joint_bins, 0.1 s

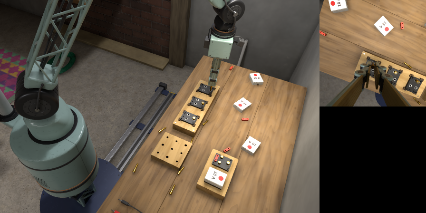R joints 45 28 110 0 42 29, 522 -490 109, 0 0 -100, -96 -27 0, 10. Torso joints 50. Base. Camera -319 -694 886, 58 32 -75, 49 -87 0

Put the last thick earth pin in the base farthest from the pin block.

128 129 129 128 126 128 0 128 128 128 128
